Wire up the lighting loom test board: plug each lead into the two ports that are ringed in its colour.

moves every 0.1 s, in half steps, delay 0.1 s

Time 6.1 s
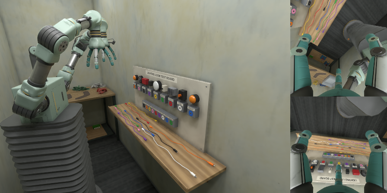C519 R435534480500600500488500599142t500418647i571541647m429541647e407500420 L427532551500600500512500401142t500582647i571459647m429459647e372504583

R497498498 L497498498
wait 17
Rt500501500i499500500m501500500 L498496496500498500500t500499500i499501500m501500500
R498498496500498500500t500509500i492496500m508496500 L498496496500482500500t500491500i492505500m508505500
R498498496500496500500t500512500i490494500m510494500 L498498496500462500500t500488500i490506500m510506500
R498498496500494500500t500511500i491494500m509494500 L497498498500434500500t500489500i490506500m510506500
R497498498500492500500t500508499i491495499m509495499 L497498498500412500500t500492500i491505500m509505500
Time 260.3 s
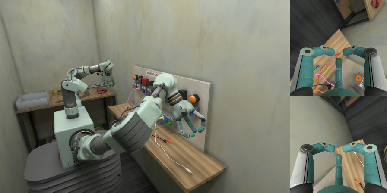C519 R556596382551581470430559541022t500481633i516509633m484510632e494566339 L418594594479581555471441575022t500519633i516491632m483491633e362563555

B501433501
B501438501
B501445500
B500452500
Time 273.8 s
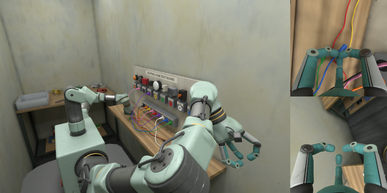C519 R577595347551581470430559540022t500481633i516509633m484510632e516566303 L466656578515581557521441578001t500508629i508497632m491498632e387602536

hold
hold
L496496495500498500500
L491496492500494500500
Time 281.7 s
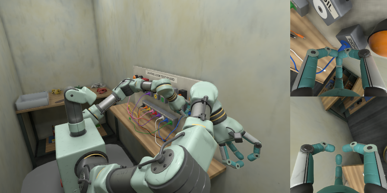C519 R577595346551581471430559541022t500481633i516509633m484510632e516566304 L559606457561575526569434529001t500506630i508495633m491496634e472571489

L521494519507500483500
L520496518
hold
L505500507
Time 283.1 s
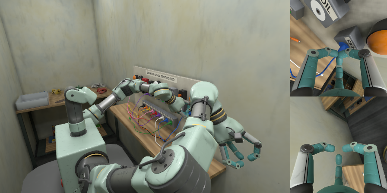C519 R577596346551581471430559541022t500481633i516509633m484510632e515566303 L560606458566570529564428527001t500506631i508495633m490497634e471571490

hold
hold
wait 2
Lt500498499i492505494m510503493
Lt500504500i499501496m503499495
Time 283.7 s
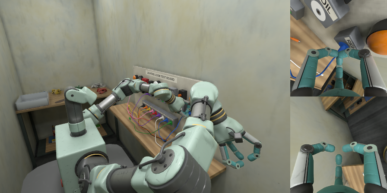C519 R577595346551581471430559541022t500481633i516509633m484510632e515566303 L560606458566570529564428527001t500507631i508496633m490497634e471571490

Lt500510502i506497499m496495498
Lt500512502i509495499m493493499
Li509494501m493493500
Li505496501m495496501
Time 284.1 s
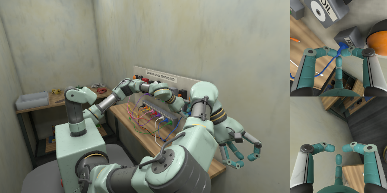C519 R577596346551581471430559541022t500481633i516509633m484510632e515566303 L560606458566570529564428527018t500518633i515492632m485492632e471571490

Lm498499500
hold
L496496500
L494496499
L489492496
L482488492
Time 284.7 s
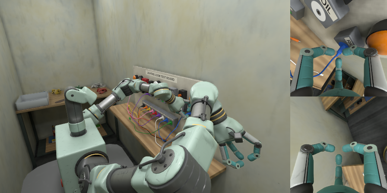C519 R577596346551581471430559541022t500481633i516509633m484510632e515566303 L559606458566570529564428527022t500519633i516490633m483490632e470570490

L470478488
L459466484500498500500
L448460491500496500500
L436460507500492500500
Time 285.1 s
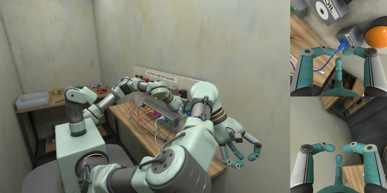C519 R577596346551581471430559541022t500481633i516509633m484510632e515566303 L555602456566570529564428527022t500519633i516490633m483490632e467566490

L424470533499486502500
L413480556499480502500
L408490574498474503500
L406496580498472503500
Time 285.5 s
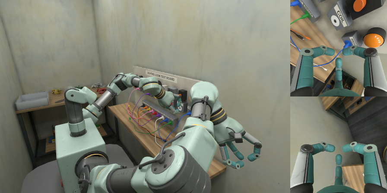C519 R577595346551581471430559541022t500481633i516509633m484510632e515566303 L541597462563570535561429533022t500519633i516490633m483490632e458561496

L404498581498472503500
L403498583498472503500
L400498584498472503500
L401496586498470503500
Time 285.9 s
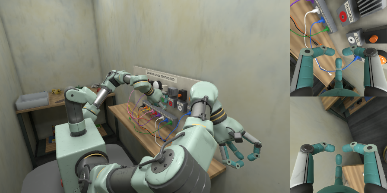C519 R577596346551581471430559541022t500481633i516509633m484510632e515566303 L524597477555571544556430544022t500519633i516490633m483490632e444558505

L401496586498470503500
L400498588498470503500
L398498587496470502500
L398498587496470502500
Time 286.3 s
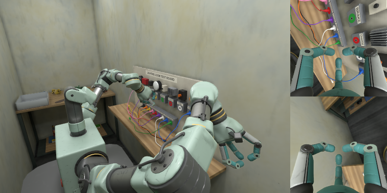C519 R577595346551581471430559541022t500481633i516509633m484510632e515566303 L507597492545573552548432555022t500519633i516490633m483490632e429558513

L399498585496470502500
L401498586498472503500
L401498586498472503500
L400496588498472503500
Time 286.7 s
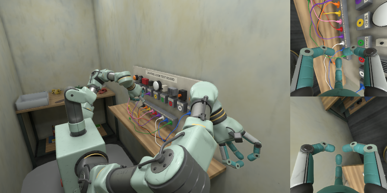C519 R577595346551581471430559541022t500481633i516509633m484510632e516566303 L491597506536574556540433563022t500519633i516490633m483490632e417560518

L400496588497470501500
L401498586497470501500
L402500585497470501500
L403504583496470502500
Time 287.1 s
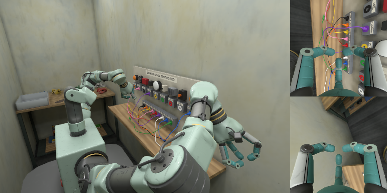C519 R577595346551581471430559541022t500481633i516509633m484510632e516566303 L473597522525576560528435570022t500519633i516490633m483490632e399564522

L411518576496470502500
L423540567497472501500
L437566554499472502500
L449588545499472502500
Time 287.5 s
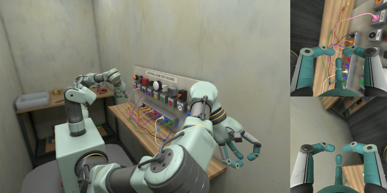C519 R577595346551581471430559541022t500481633i516509633m484510632e516566303 L456602537512578562514437576022t500519633i516490633m483490632e384573526

L455604539497472501500
L460610535497472501500
L464612530497472501500
L470614524497472501500
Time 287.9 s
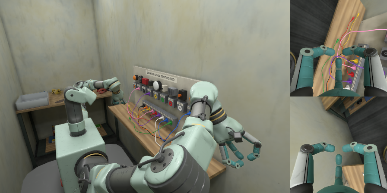C519 R577595347551581471430559540022t500481633i516509633m484510632e516566304 L448620545501579562501438579022t500519633i516490633m483490632e381585530

L479620516497472498500
L489624507497472498500
L498622503497474498500
L503616502497474501500
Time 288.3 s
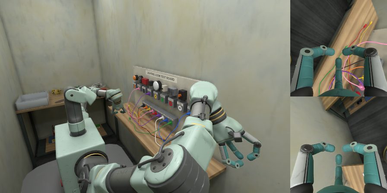C519 R577595347551581470430559540022t500481633i516509633m484510632e516566303 L444642547491580559487440579022t500519633i516490633m483490632e383595534

L515598506498480499500
L530574512498486499500
L550546521
L567522528
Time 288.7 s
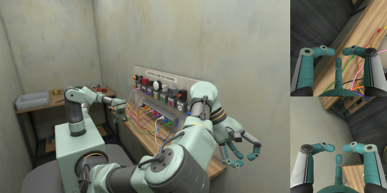C519 R577595347551581470430559540022t500481633i516509633m484510632e516566303 L447660549483581557478441578022t500519633i516490633m483490632e393599536

L577506534500504500500e571488504
L579500535500506500500e571488501
L566498530
L545498521501504498500
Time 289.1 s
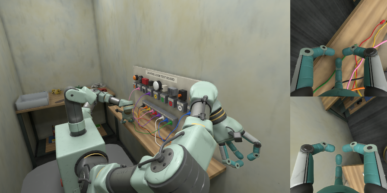C519 R577595347551581470430559540022t500481633i516509633m484510632e516566303 L461662555484581557479441578022t500519633i516490633m483490632e405597537

L525498512
L511498504
L503496502
L502496501
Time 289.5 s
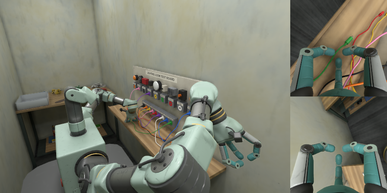C519 R577595347551581470430559540022t500481633i516509633m484510632e515566303 L466662558485581557480441578022t500519633i516490633m483490632e408597537

hold
hold
hold
hold
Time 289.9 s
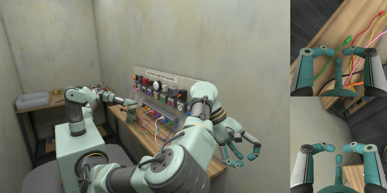C519 R577595347551581471430559541022t500481633i516509633m484510632e516566303 L466662558485581557480441578022t500519633i516490633m483490632e408597537

hold
L499498497
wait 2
L496496507
L492496518500498500500
L485494535500494500500
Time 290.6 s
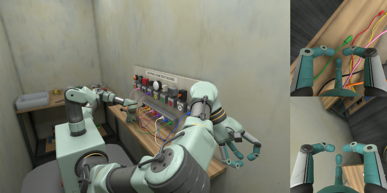C519 R577595346551581470430559540022t500481633i516509633m484510632e516566303 L466662559485581557480441578022t500519633i516490633m483490632e407597537

L479492545498492499500
L479496545500492500500
L484502537500494500500
L491512525
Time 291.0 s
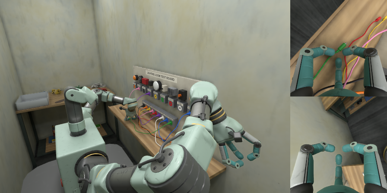C519 R577595347551581470430559540022t500481633i516509633m484510632e516566303 L463662566483581556476441577022t500519633i516490633m483490632e404599537

L495518513
L497518505
L497514501
hold
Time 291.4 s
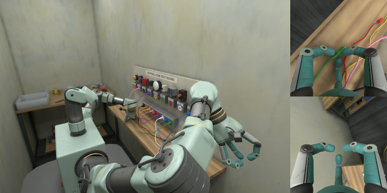C519 R577595346551581471430559541022t500481633i516509633m484510632e516566303 L463664568482581556476441577022t500519633i517491633m484491632e404600537

Li500499500
hold
Lm500498501
hold
Lt500496500i497500501m503500501
Lt500495500i496501501m504501501
L496506502t500495500
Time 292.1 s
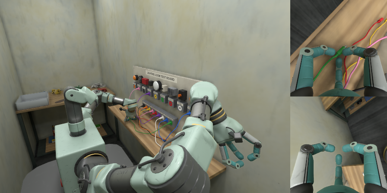C519 R577595346551581471430559541022t500481633i516509633m484510632e516566303 L463665568482581556476441577019t500517633i516492632m484492632e404600537

Lt500496500i495501500m505502500
Lt500496500i495501500m505502500
Lt500501500i495501500m505502500
Li495502500m505502500
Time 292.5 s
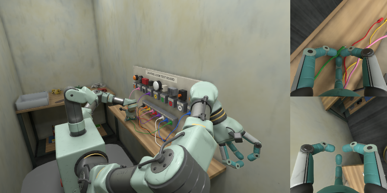C519 R577595346551581471430559541022t500481633i516509633m484510632e516566303 L463665568483581556476441577009t500513632i511494633m489494633e404601538

Lt500500499i499500499m502500499
L496504500t500496498i495502496m505502496
Lt500495498m505502496
hold
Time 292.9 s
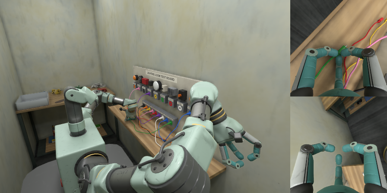C519 R577595346551581471430559541022t500481633i516509633m484510632e516566303 L463665568482581556476441577007t500513631i510496632m491496632e404601538

L496504500
hold
L496506500i495502496m505502496
hold
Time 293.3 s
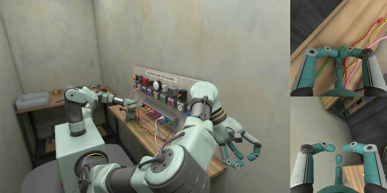C519 R577595346551581471430559541022t500481633i516509633m484510632e516566303 L463665568482581556476441577005t500511630i510495632m491496632e404601538

Lt500497500i493503496m507503495
L496508500
Li492503494m508503494
Lt500497500i491504494m509504494
